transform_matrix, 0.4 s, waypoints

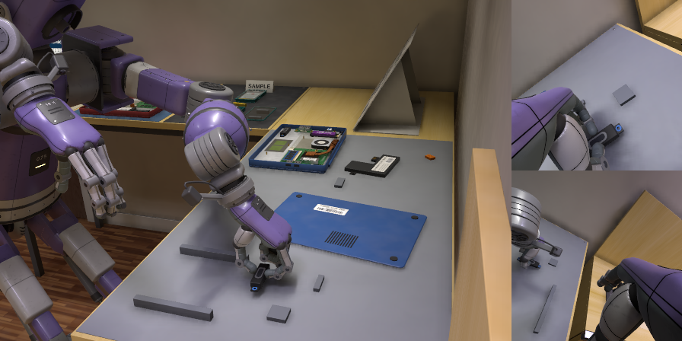R 514 -215 220, 0 0 -100, 100 0 0, 96, tips 15 -12 123, 21 106 124, 4 106 125, -13 107 122. L 660 -18 16, -13 -4 -99, -96 -26 14, 6, tips 18 -31 107, 18 -60 108, 7 -44 68, -10 -40 60. Base. Camera 1077 -596 514, -54 75 -39, 82 57 -5
right matrix: 0.000 1.000 0.001 0.514 1.000 0.000 0.000 -0.215 0.000 0.001 -1.000 0.220; gripper: 0.096; thumb: 0.015 -0.012 0.123; index: 0.021 0.106 0.124; middle: 0.004 0.106 0.125; ring: -0.013 0.107 0.122
left matrix: 0.265 -0.955 -0.130 0.660 -0.964 -0.262 -0.038 -0.018 0.002 0.136 -0.991 0.016; gripper: 0.006; thumb: 0.018 -0.031 0.107; index: 0.018 -0.060 0.108; middle: 0.007 -0.044 0.068; ring: -0.010 -0.040 0.060
base: 0.000 0.000 0.000

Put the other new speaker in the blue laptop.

left matrix: 0.265 -0.955 -0.132 0.660 -0.964 -0.263 -0.038 -0.018 0.002 0.137 -0.991 0.042; gripper: 0.000; thumb: 0.018 -0.041 0.102; index: 0.020 -0.049 0.102; middle: 0.007 -0.044 0.064; ring: -0.010 -0.041 0.057
base: 0.001 0.000 0.000
